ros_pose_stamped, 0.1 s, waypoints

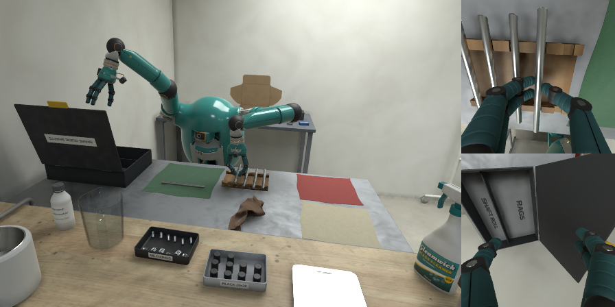R 590 -344 360, 25 -25 -93, 97 1 26, 120, tips 0 -69 145, 12 68 147, -12 68 146. L 472 234 47, 0 7 -100, 1 -100 -7, 8, tips 0 13 146, 12 -12 147, -12 -12 147. Base. Camera 1723 395 621, -92 -15 -36, -17 99 3
right_pose: {position: {x: 0.5903, y: -0.3436, z: 0.3600}, orientation: {x: 0.704, y: 0.686, z: 0.002, w: 0.181}}
right_gripper: {position: 0.1201}
right_thumb: {thumb_x: 0.0000, thumb_y: -0.0691, thumb_z: 0.1453}
right_index: {index_x: 0.0115, index_y: 0.0681, index_z: 0.1468}
right_middle: {middle_x: -0.0115, middle_y: 0.0682, middle_z: 0.1463}
left_pose: {position: {x: 0.4722, y: 0.2343, z: 0.0470}, orientation: {x: -0.999, y: -0.004, z: -0.001, w: 0.035}}
left_gripper: {position: 0.0079}
left_thumb: {thumb_x: 0.0000, thumb_y: 0.0131, thumb_z: 0.1456}
left_index: {index_x: 0.0115, index_y: -0.0119, index_z: 0.1466}
left_middle: {middle_x: -0.0115, middle_y: -0.0118, middle_z: 0.1467}
base: {forward: 0.0000, left: 0.0000, turn_left: 0.000}

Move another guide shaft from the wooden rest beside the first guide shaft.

right_pose: {position: {x: 0.5902, y: -0.3437, z: 0.3599}, orientation: {x: 0.704, y: 0.686, z: 0.002, w: 0.181}}
right_gripper: {position: 0.1209}
right_thumb: {thumb_x: 0.0000, thumb_y: -0.0695, thumb_z: 0.1458}
right_index: {index_x: 0.0115, index_y: 0.0680, index_z: 0.1469}
right_middle: {middle_x: -0.0115, middle_y: 0.0680, middle_z: 0.1463}
left_pose: {position: {x: 0.4720, y: 0.2338, z: 0.0510}, orientation: {x: -0.999, y: -0.012, z: -0.001, w: 0.035}}
left_gripper: {position: 0.0000}
left_thumb: {thumb_x: 0.0000, thumb_y: 0.0076, thumb_z: 0.1436}
left_index: {index_x: 0.0115, index_y: -0.0079, index_z: 0.1451}
left_middle: {middle_x: -0.0115, middle_y: -0.0079, middle_z: 0.1452}
base: {forward: 0.0001, left: 0.0004, turn_left: 0.000}
